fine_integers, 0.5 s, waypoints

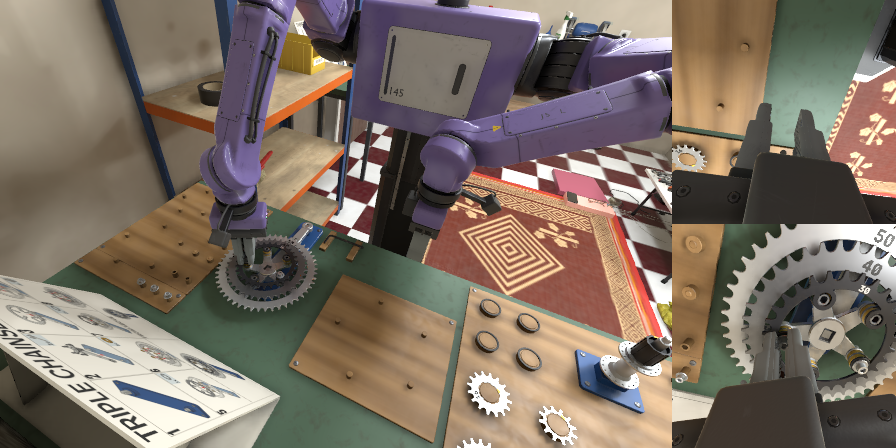R 511 -223 68, 0 0 -100, -52 85 0, 9. L 373 87 127, 0 0 -100, -100 -1 0, 24. Base. Camera 840 99 546, -70 -28 -65, -43 90 8
51074,-22295,6769,-8569,30220,47,873,37328,8666,12730,22339,-22044,50,2411,0,0,0

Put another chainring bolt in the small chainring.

51455,-22637,7572,-10515,29618,-107,2674,37340,8677,12691,22338,-22041,45,2411,-2,4,2
